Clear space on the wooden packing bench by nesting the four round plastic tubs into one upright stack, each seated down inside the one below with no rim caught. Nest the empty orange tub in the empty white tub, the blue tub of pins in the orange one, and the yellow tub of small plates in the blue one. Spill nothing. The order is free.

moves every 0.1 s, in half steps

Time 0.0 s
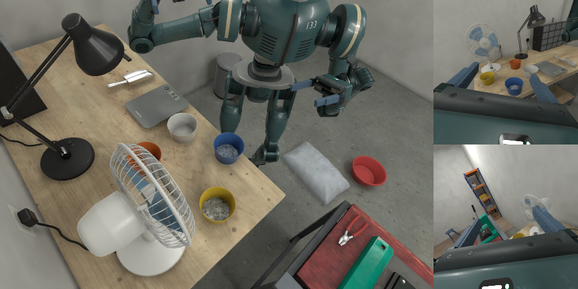C555 R488569388524508403404514477110e444632453 L578624385406507467472536589110e643687434

R500500500500500500497
R497512495502502501500
R493532487509506502492
R488558478515510502500
R484582469519512503492
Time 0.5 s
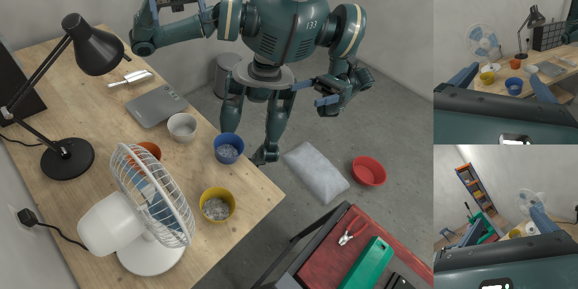C555 R487576386520514403403514482099e445635453 L578624385406507467472536589110e643687434

R481596464522514505500
R480600462524516504493
R481602464524518506500
R479602464524518506492
R479602464524516504500
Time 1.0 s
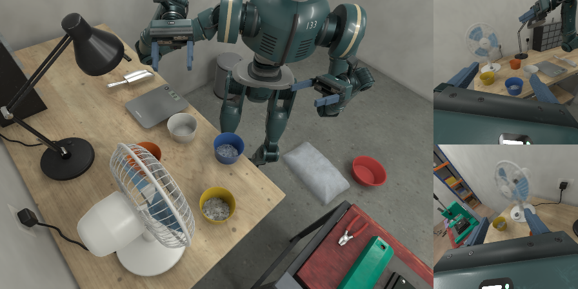C555 R482603376504535406401511500076e449647455 L578624385406507467472536589110e643687434

R479602464526516504492
R479600466526516506500
R479600466524516506492
R481600466524516506500
R481598466524516504493
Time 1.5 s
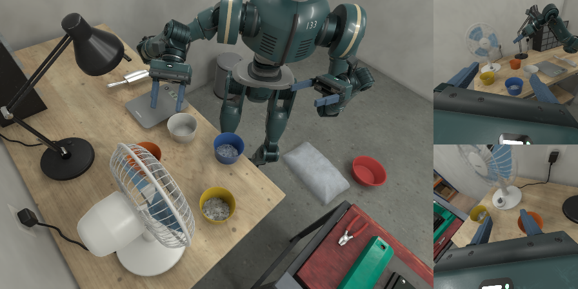C555 R476631367489555417401505516060e450649459 L578624385406507467472536589110e643687434

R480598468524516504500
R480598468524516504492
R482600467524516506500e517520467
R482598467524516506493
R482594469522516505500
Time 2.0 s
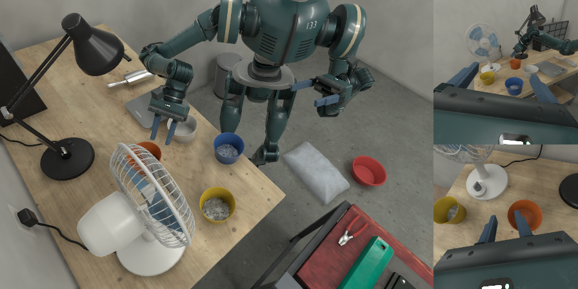C555 R470660357473572436406493532038e453653452 L578624385406507467472536589110e643687434

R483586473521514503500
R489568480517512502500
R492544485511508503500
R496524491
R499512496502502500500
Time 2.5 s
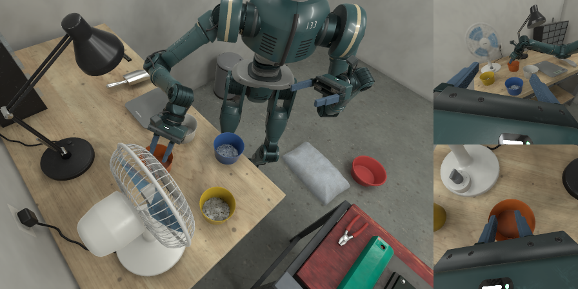C555 R468673352466578447409487538038e457657446 L578624385406507467472536589110e643687434

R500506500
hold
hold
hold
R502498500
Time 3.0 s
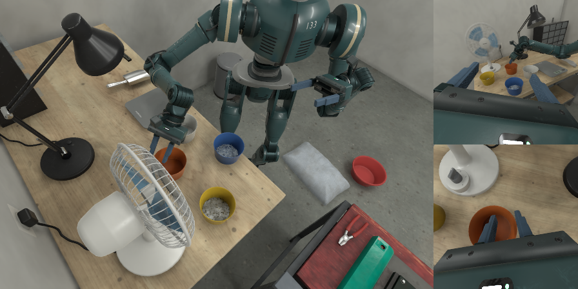C555 R468674352466578447409487539038e458657445 L578624385406507467472536589110e643687434

R517488496
R537480493e509496471
R557484488e509488461
R568496485e508484457
R555510488e504484468
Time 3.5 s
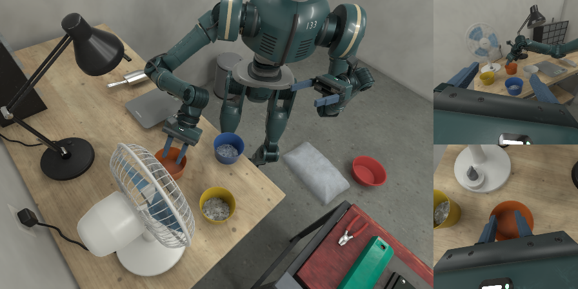C555 R480672350466578447409487539038e460655438 L578624385406507467472536589110e643687434

R532516494e500488484
R514514499e499494496
R506508499
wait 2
R500500500
hold
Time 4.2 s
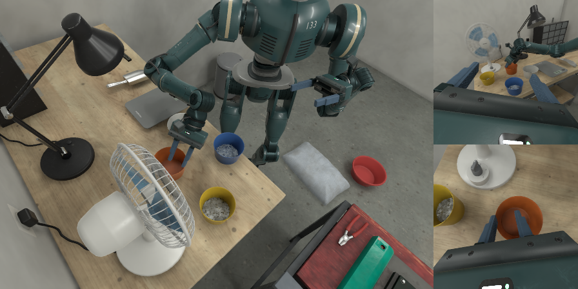C555 R483674349466578447409487539038e460654436 L578624385406507467472536589110e643687434

R504500499
R514500497e501492487
R523498494500500502500e501486481
R524500496e501486481
R518500498e501490487
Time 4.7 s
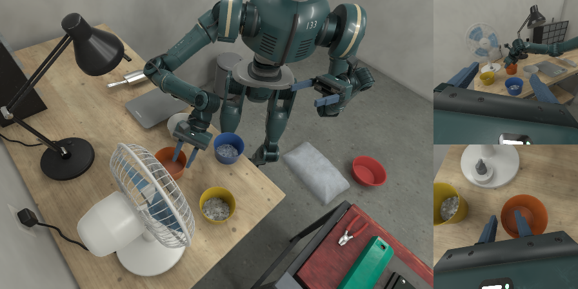C555 R487674348466578448409486539038e460652433 L578624385406507467472536589110e643687434

R510500498e498490492
R505498497e497490495
R502500500e498494499
hold
hold
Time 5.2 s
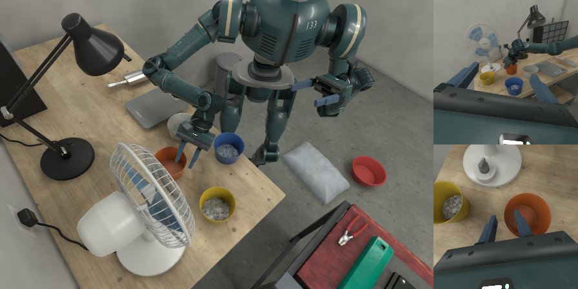C555 R489674348466578448409486539038e460650431 L578624385406507467472536589110e643687434

hold
R497520497500500500492
R494540493500500500483
R496538493
R497526495
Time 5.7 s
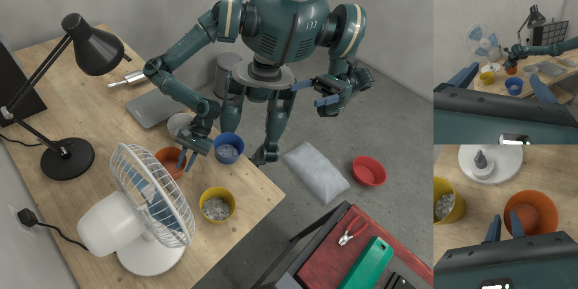C555 R488681347466578448409486539021e460652432 L578624385406507467472536589110e643687434

hold
R500504500
hold
R500500500500500500479
hold
hold
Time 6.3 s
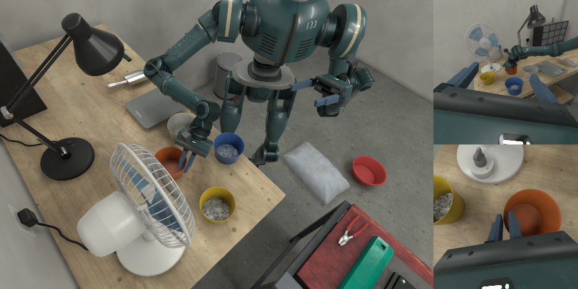C555 R488682347466578448409486539009e460652433 L578624385406507467472536589110e643687434

hold
hold
hold
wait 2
R500480502
R501458506500502500500
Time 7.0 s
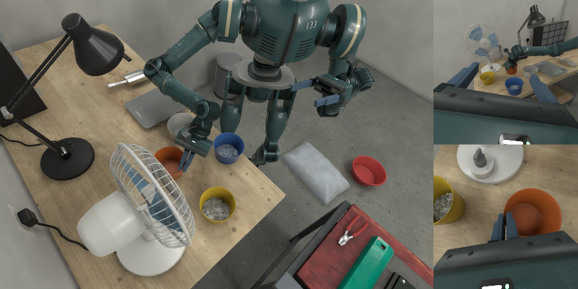C555 R488680347466578447409486539005e460652433 L578624385406507467472536589110e643687434

R503436520500506500500e490470486
R506424533500512500500e480448484
R507426554500518500500e474436488
R508438572500524500500e476436494
R510466588500530500500e483448498
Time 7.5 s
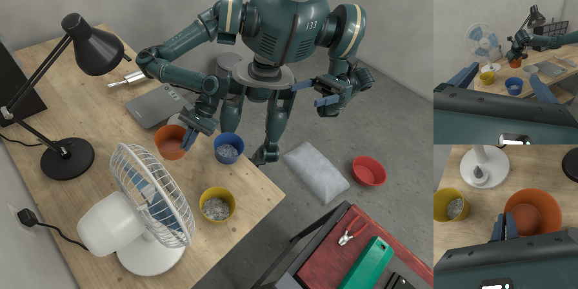C555 R489662358459577452415487551005e455639430 L578624385406507467472536589110e643687434

R511490594500534500500e484458502
R512504590500532500500e485452500
R512508580500528500500e486434495
R508506558502522500500e492440492
R503504536502514500500e497462495
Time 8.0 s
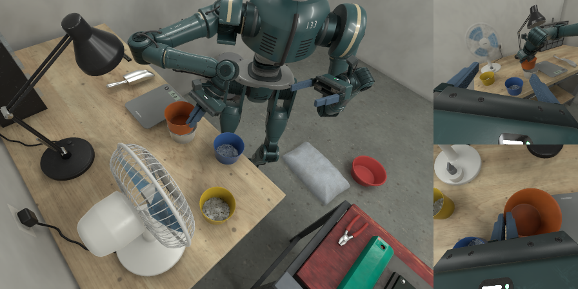C555 R492661380448577463431488571005e451624429 L578624385406507467472536589110e643687435

R500504518501508498500e500478498
R500502510e500486500
R501502504e500492500
hold
hold
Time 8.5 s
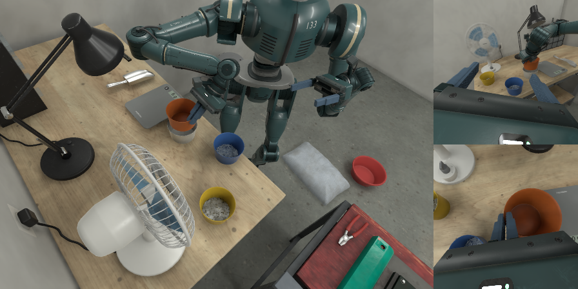C555 R492662383448578466433488573005e451621429 L578624385406507467472536589110e643687434

hold
R498518500e499498502
R496538501e500496502
R496550501
R498552500
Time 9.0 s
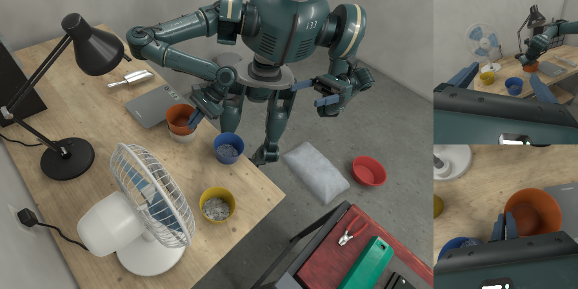C555 R491669383448578466433488574005e451621430 L578624385406507467472536589110e643687434

R500542500
R502526500
R502512500
hold
hold
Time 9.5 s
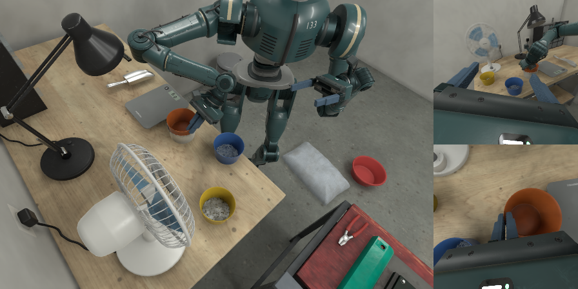C555 R492675383448578466433488573005e451624430 L578624385406507467472536589110e643687434

hold
R498502500500500500515
hold
R500500500
hold
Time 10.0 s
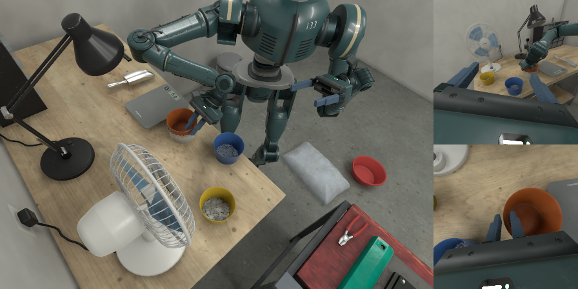C555 R492676383448578466433488573020e451624430 L578624385406507467472536589110e643687434

hold
hold
R506480500500500500508
R513460503500498500516
R531452499500492500500e512468474
R546454493500482500500e518452465
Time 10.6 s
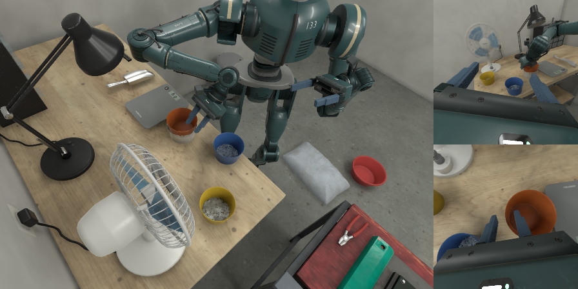C555 R494670383448578465432488573036e452620427 L578624385406507467472536589110e643687434

R556470486500474500500e521452462
R564488482502468500500e526460463
R565496482502464500500e528474464
R565498480502464500500e525488469
R567502479500464500500e529496468 Le500500498
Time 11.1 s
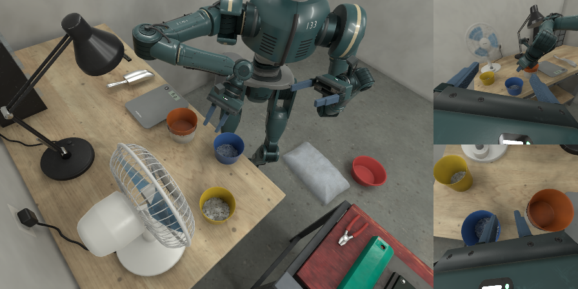C555 R510665379460578453415487551036e459612417 L578624385406507467472536589110e643687434

R571508478500464500500
R577518479502464500500
R579530478502466500500
R579536476500468500500
R573540480500472500500
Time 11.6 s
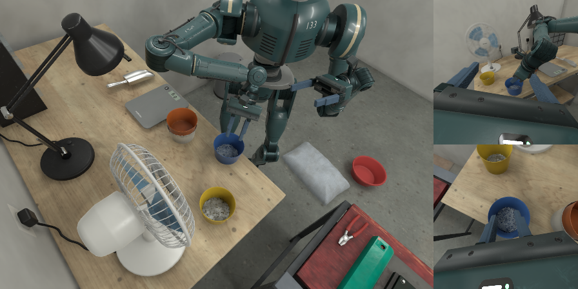C555 R532671373478579443403486518036e470615406 L578624385406507467472536589110e643687434

R552530487500480500500e533510475
R531518492500488500500
R517510496500494500500
R508504498
R502502500500498498500
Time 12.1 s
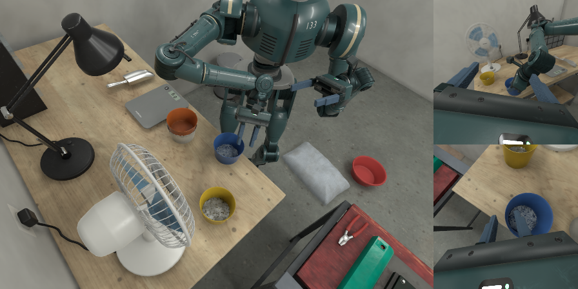C555 R541676371484579441401486507036e476617402 L578624385406507467472536589110e643687434

R500500500
hold
hold
R497516497500500500494
R495532495500500500485
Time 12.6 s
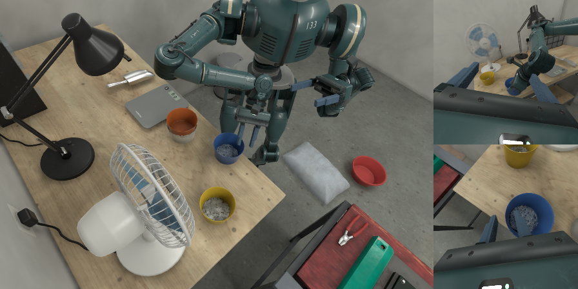C555 R541677370485579440401487507032e475617403 L578624385406507467472536589110e643687434

R493534496
R495522497
R498510499
hold
hold
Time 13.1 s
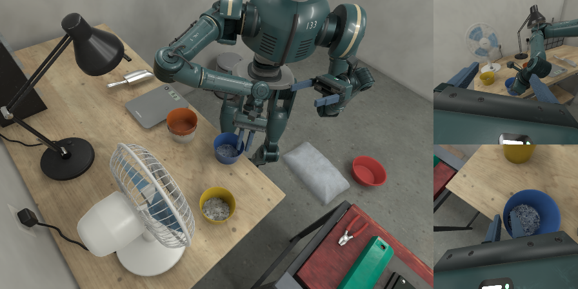C555 R540682370485579440401487507021e475620403 L578624385406507467472536589110e643687434

R500500500500500500479
hold
hold
hold
hold
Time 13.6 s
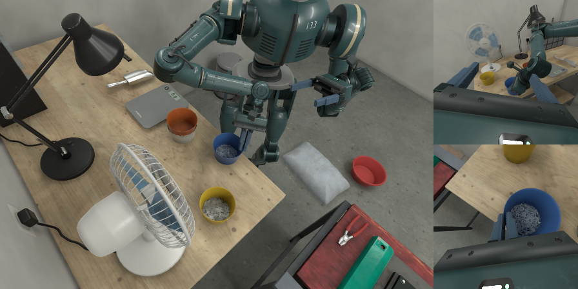C555 R539682370485579440401486507005e475620403 L578624385406507467472536589110e643687434

hold
hold
hold
hold
hold
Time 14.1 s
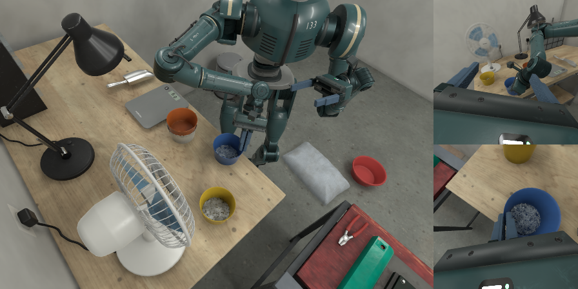C555 R540682370485579440401487506004e475620403 L578624385406507467472536589110e643687434

R499480502500502500500
R495456503500504500500
R481432505500508500500e485458508
R463416509500516502500
R448412515500524500500
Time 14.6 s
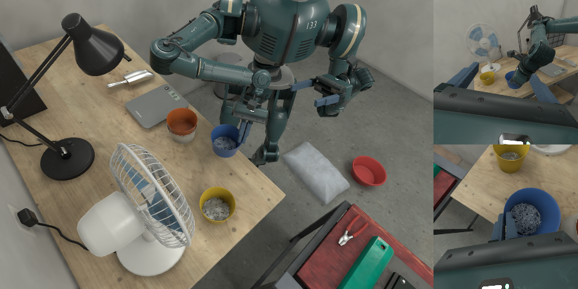C555 R537671370483579441402487511004e472613405 L578624385406507467472536589110e643687434

R438420517500528500500
R429442520498532500500
R423464521498534500500e462480538
R419486522500536500500e461476543
R419498522500536500500e464480544
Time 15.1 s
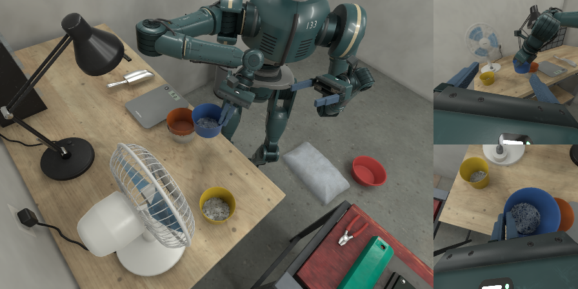C555 R518655376466579449409486539005e462605415 L578624385406507467472536589110e643687434

R419502522500536500500e466488546
R423502521500536500500e468486545
R429500522500534502500e473490540
R437500520500530502500e474500537
R452500514500522500500
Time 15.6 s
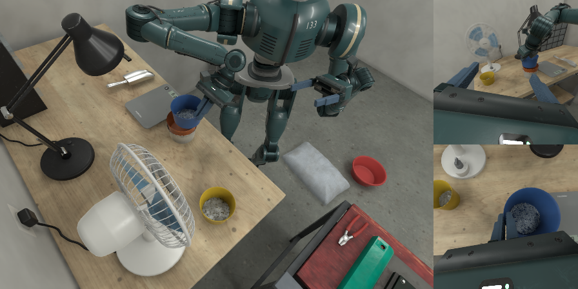C555 R498655382451579463427486567005e453602427 L578624385406507467472536589110e643687434

R469500510498514500500
R485500506
R494500501500504502500
hold
hold
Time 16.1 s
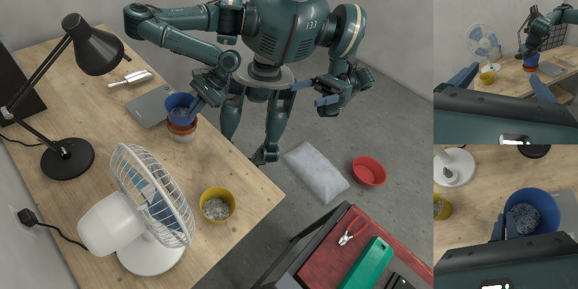C555 R492655384447579468434486574005e452603429 L578624385406507467472536589110e643687434

hold
hold
hold
hold
hold
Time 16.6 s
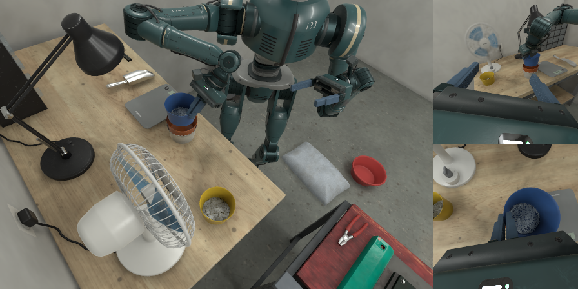C555 R492655384447579468434486574005e452603429 L578624385406507467472536589110e643687434

hold
hold
hold
hold
hold
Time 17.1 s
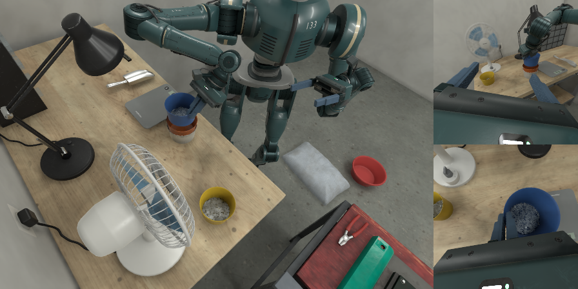C555 R492655384447579468434486574004e452603429 L578624385406507467472536589110e643687434

R500518500504500499500
R500538500
R500550500504500499500
R502550500
R500540502
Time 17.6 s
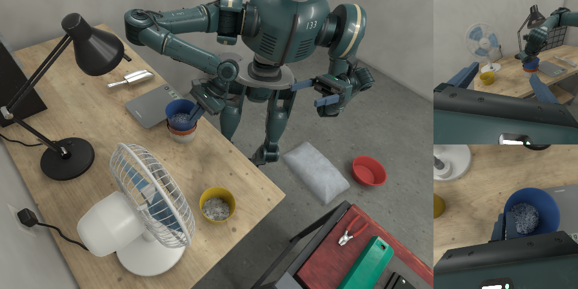C555 R492665384448580470434485573004e452607428 L578624385406507467472536589110e643687434

R500526502
R500512500
R500506500
hold
hold
